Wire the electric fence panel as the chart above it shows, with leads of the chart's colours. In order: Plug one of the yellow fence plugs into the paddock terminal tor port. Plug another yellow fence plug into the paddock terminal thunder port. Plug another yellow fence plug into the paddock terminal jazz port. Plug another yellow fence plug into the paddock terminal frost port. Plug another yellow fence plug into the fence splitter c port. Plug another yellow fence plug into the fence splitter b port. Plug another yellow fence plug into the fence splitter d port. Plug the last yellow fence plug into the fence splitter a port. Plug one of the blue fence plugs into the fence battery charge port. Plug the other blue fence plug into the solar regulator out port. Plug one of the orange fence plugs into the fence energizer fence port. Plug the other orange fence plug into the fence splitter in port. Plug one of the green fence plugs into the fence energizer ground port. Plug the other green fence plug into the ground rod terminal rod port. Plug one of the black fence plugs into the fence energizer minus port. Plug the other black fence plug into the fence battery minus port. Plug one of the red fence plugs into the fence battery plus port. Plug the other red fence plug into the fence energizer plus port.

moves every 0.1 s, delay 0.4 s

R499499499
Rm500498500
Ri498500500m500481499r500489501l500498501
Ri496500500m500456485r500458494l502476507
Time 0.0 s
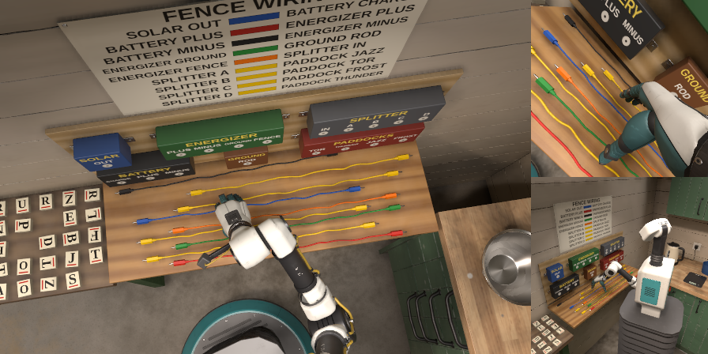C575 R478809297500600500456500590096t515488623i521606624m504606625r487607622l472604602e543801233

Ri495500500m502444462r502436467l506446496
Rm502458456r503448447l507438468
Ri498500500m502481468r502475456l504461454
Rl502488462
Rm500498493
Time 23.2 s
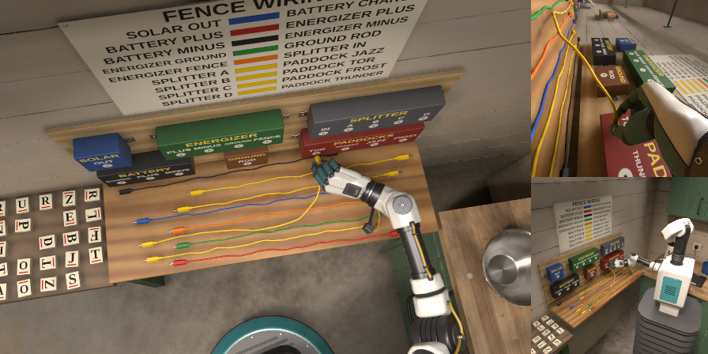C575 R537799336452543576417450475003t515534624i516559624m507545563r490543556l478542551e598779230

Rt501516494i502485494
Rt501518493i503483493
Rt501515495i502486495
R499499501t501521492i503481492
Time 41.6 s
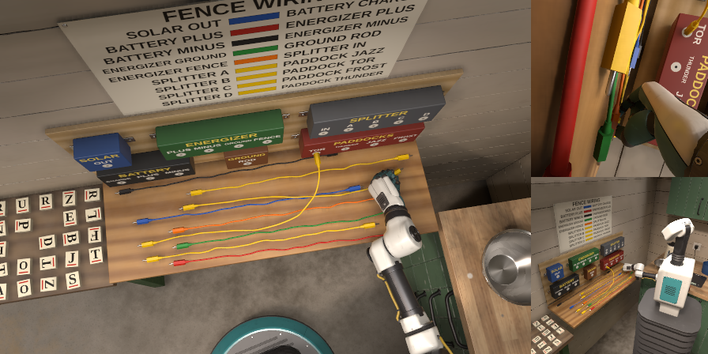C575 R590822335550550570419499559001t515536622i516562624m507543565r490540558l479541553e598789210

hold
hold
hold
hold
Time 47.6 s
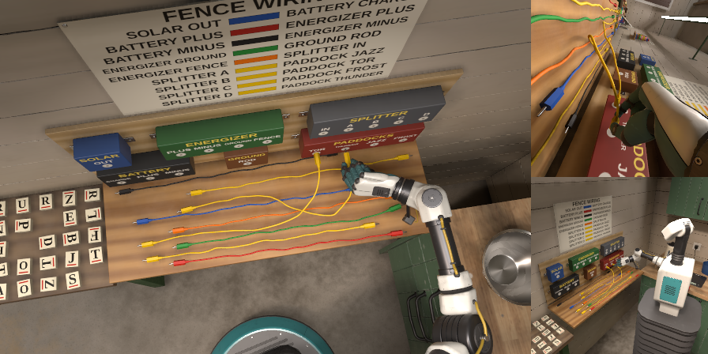C575 R556799336456539581410483459002t515536623i516560625m507545563r490543556l478542551e607769231

Rt500512497i502486496
Rt500513495i502484494
Rt500515494i503482493
Ri503481493
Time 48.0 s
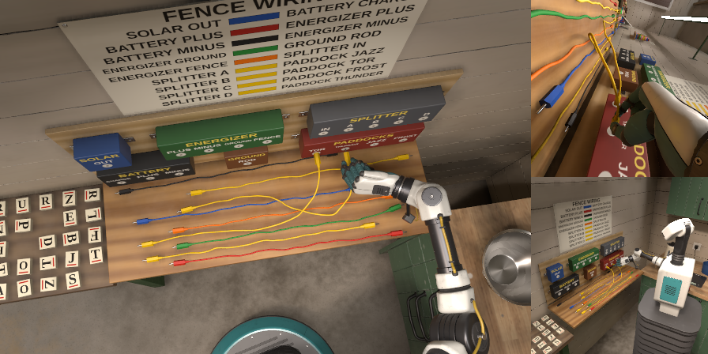C575 R556799337456539581410483459001t516537623i516561625m507545563r490543556l478542551e606770232

Ri503482493
R498498503t501524489i505473488
R498498507t503530485i507467483
R497498510t503531484i507466482
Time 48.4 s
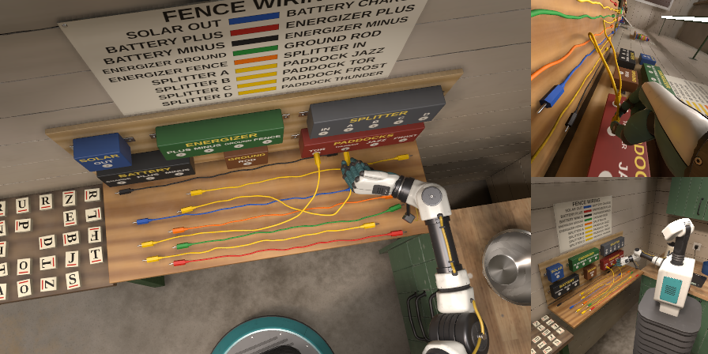C575 R556799337456539581410483459000t516538623i516560625m507545563r490543556l478542551e606770232

R496499511
R497499510
R497499511
R497499512
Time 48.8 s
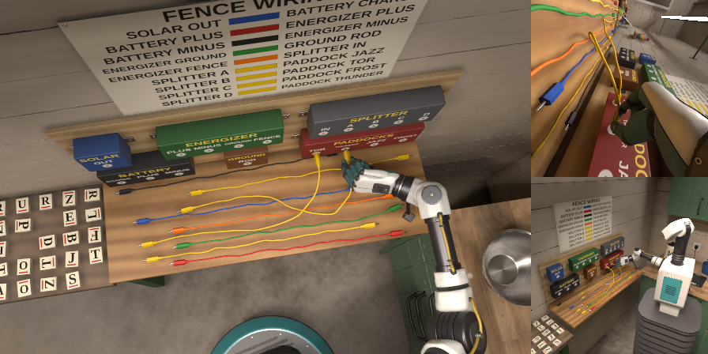C575 R556799339456539581410483459000t517539622i516560625m507545563r490543556l478542551e604770233

hold
hold
hold
R497499503t501526488i507468484
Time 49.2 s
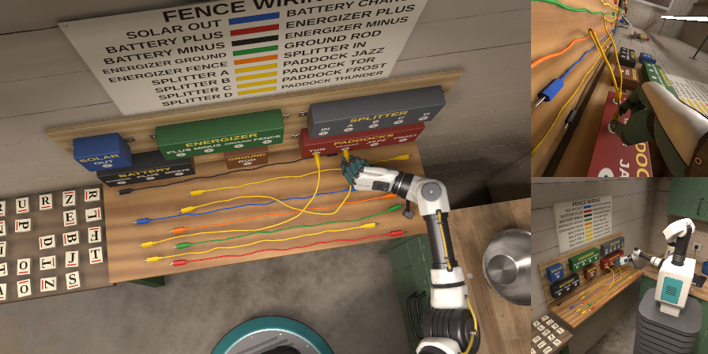C575 R556799340456539580410483459000t518540622i516560625m507545563r490543556l478542551e601771235

R497499500t500519492i505475489
R497499499t499514495i504480492
R498499498t499511496i503484494
R498499497t498509497i502487495
R498499497t498508498i501489496
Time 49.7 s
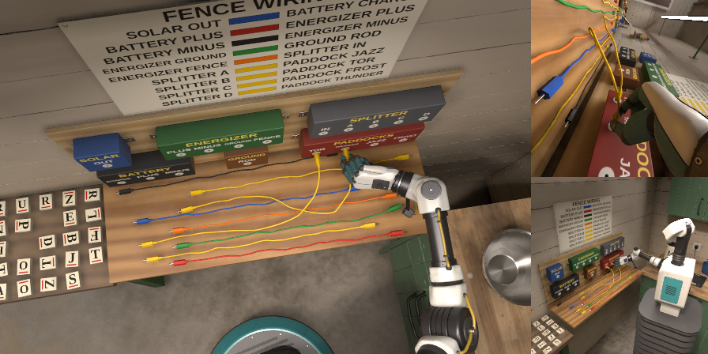C575 R556799340456539581410483459000t518539622i516560625m507545563r490543556l478542551e602771235

Rt499507498i501491497
Rt499506498i501492498
Ri501493498
Rt499505498i501493498
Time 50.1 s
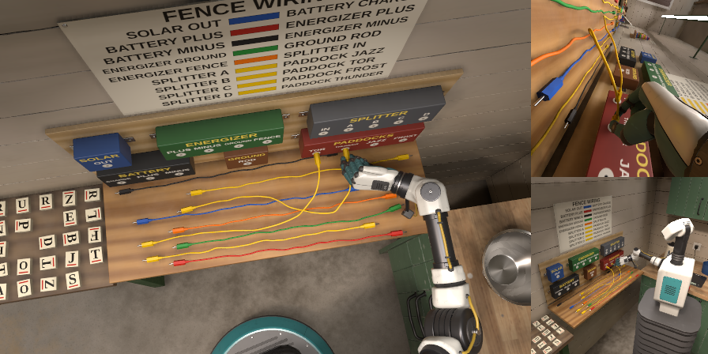C575 R556799340456539581410483459000t518537623i516560625m507545563r490543556l478542551e604770234

Rt500505499i501494498
hold
Rt500504499i501496499
Rt500502500i500499500
R499499500t500499500i500501500
Rt500497500i499503500
R499498500t500495500i500505500
hold
R499495498500500499500t500495500i500504500m500499503r500498502l500499502
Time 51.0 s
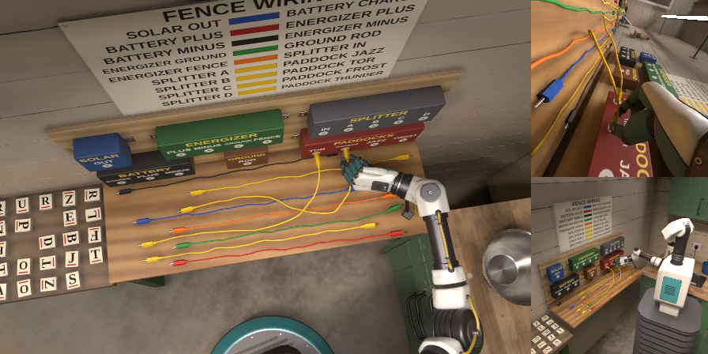C575 R556799339456539581410483459003t517536624i515561626m507545563r490543556l478542551e604771233

R496484489497500495500t499486501i500511500m500498507r500499504l500499503
R493472480495501492500i500511500m499498507r500498507l501497504
R494468477494504491500t499489500m499499507l501499505
R497472479494507491500t499495500m499500505r500500504
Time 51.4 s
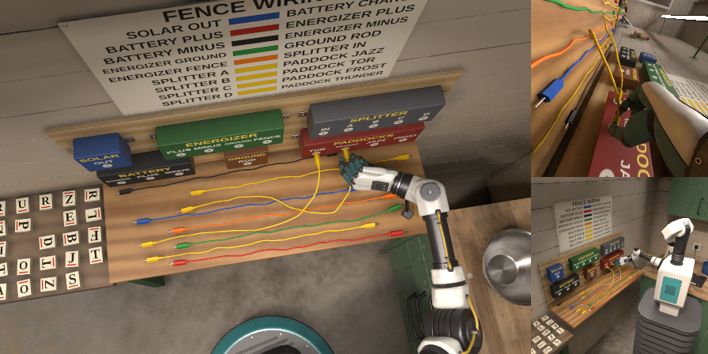C575 R556799339456539581410483459010t517531624i515566626m507545563r490543556l478541551e604770233

R502479486495511493500r500500502l500500503
R506486494497514495500r500500502
R509492500498516496500l500500502
R510495504499518497500r500500502
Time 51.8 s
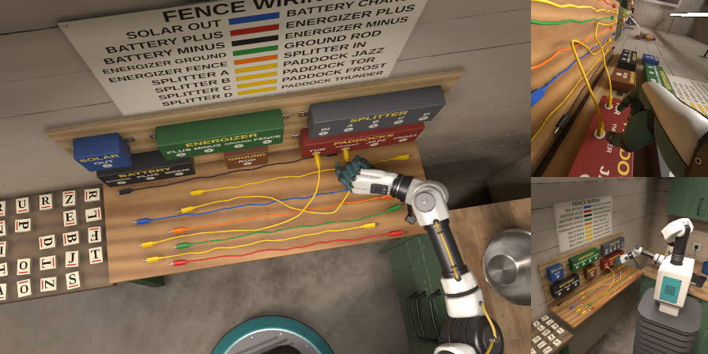C575 R555788332466551579407492465028t516517624i515577626m506543572r490541563l479539557e616759227

R510496505500518497500r500499501
R510496506500517497500r500499501
R511497506500517498500
R513498507500519498500
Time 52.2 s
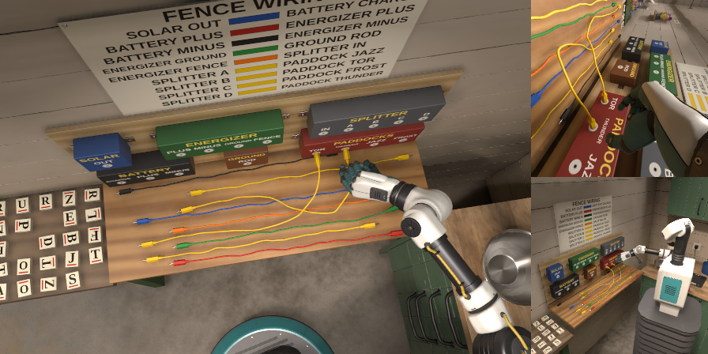C575 R559785331485555582401497484029t515516625i515577626m506543574r490541565l478539559e623749224

R514499507500520497500
R515500508501520497500
R515503507501520497500
R515506506500520497500
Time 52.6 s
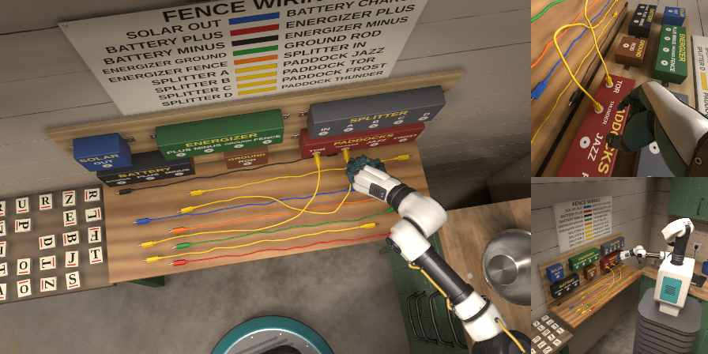C575 R565784334507555583400500509029t515516625i515577626m506543574r490540566l478539559e620758221

R515509506500520498500
R516511505500520498500
R516513505500520498500
R517513505500520499500
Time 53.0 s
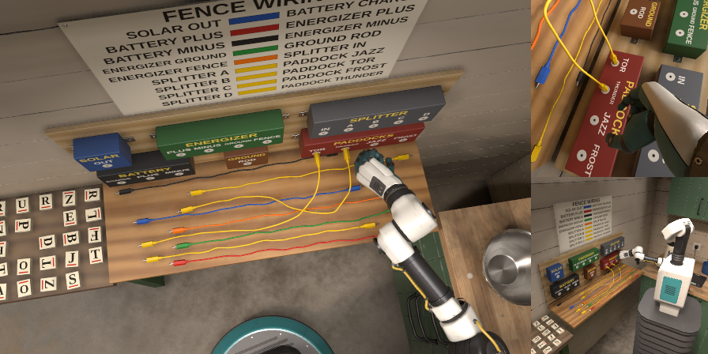C575 R572786337533555577407504537029t515516625i515577626m506543574r490540566l478539559e610773221

R516513505501520499500
R517513505501520498500
R517514505500520498500
R517514505500519499500
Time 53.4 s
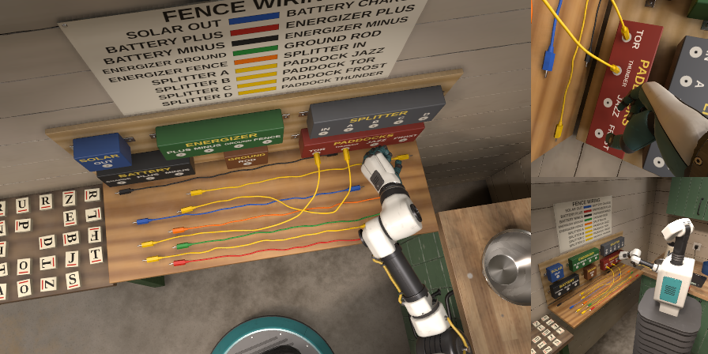C575 R580791339554554564422506562029t515516625i515577626m506543574r490540566l478539559e597785223

R516516505501518500500
R516518505501516500500
R514524506502512502500
R512532507504506505500
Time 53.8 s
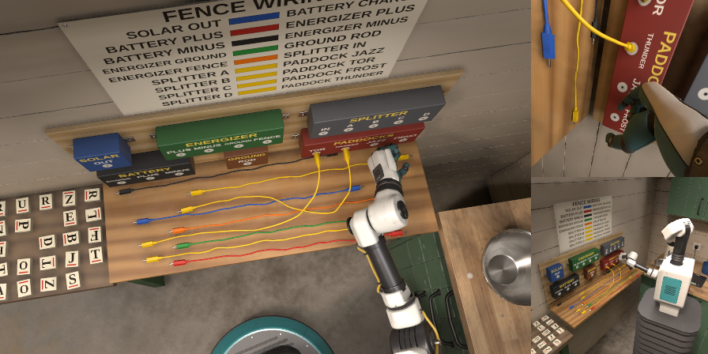C575 R588797341571553546442506582029t515516625i515577626m506543574r490540566l478539559e584790226

R509529505504502505500
R504515501
hold
hold
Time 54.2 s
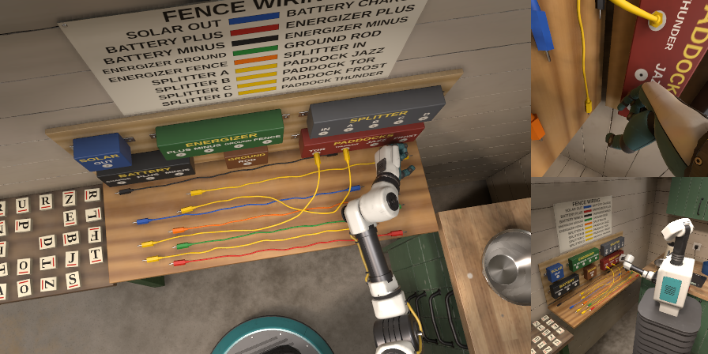C575 R595807343578554532460503592029t515516625i515577626m506543574r490540566l478539559e579791229

R499497499
hold
hold
hold
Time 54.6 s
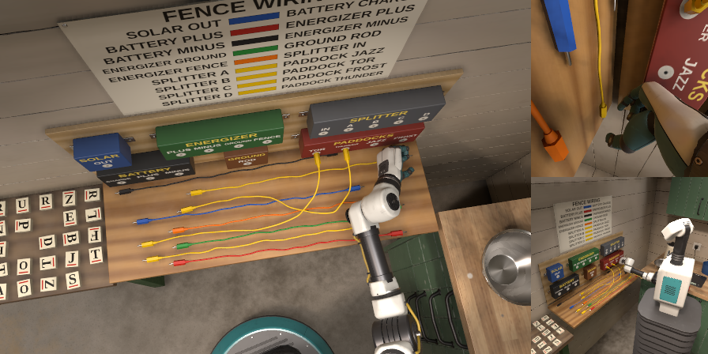C575 R597814344576556533461500592029t515516625i515577626m506543574r490540566l478539559e579792228

hold
R500497499
hold
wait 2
R499502502
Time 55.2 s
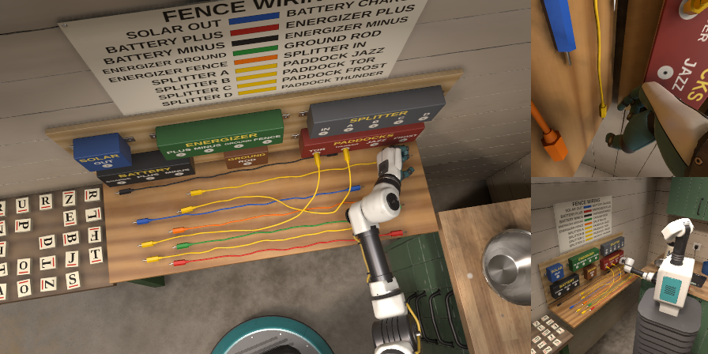C575 R597813344576556533461500592029t515516625i515577626m506543574r490540566l478539559e579792229

R498506504
R498508504
R498508502
R499510500
R499511499
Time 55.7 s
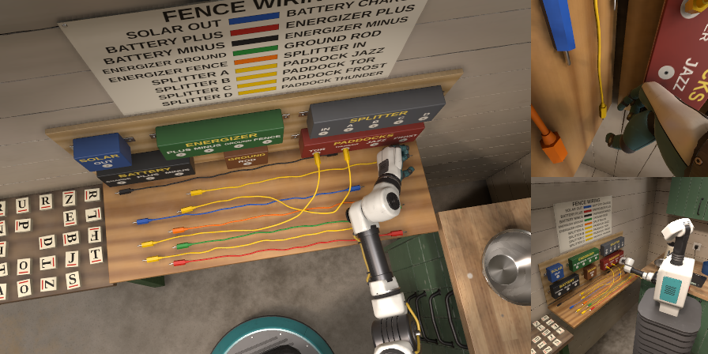C575 R597815345576556533461500592029t515516625i515577626m506543574r490540566l478539559e578791229

R499511499
R499510499
R499507498
hold
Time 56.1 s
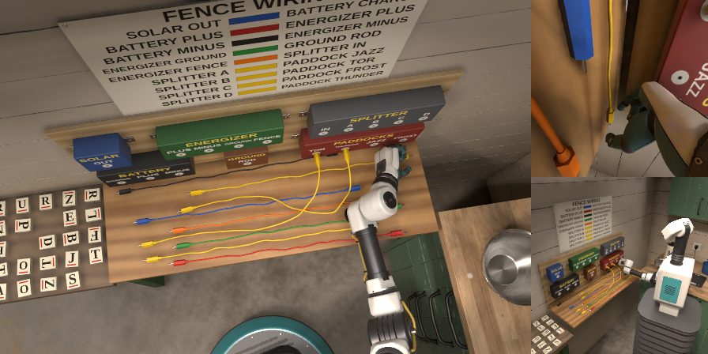C575 R596820346576556533461500592029t515516625i515577626m506543574r490540566l478539559e576792230

hold
R500502499t502505500i500495500
hold
Ri501494500
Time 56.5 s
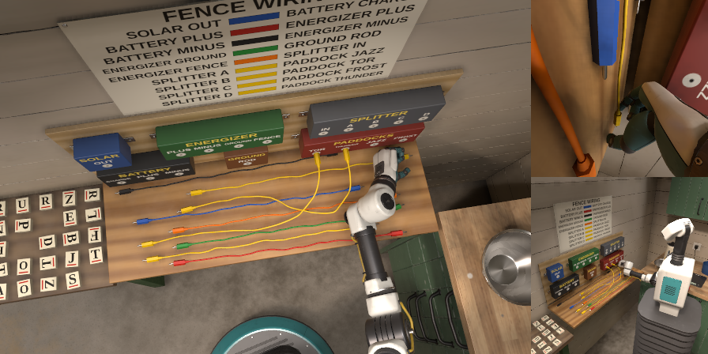C575 R596822346576556533461499592029t513517624i515577625m506543574r490540566l478539559e575792230

Rt502505500i501494500
Rt502505500i501493500
Rt502505500
Rt502505500i501492500
Rt502505500i501492500
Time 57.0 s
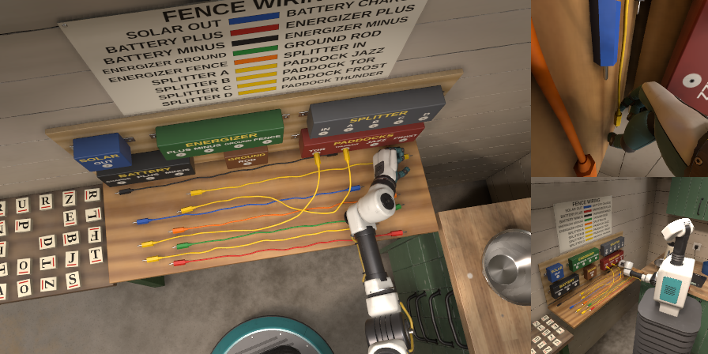C575 R596822346576556533461499592025t513519625i514576626m506543573r490540566l478539559e575792230

Rt502506500i501491499
Rt502506500i501490499
Rt502506500i501490499
Rt502506500
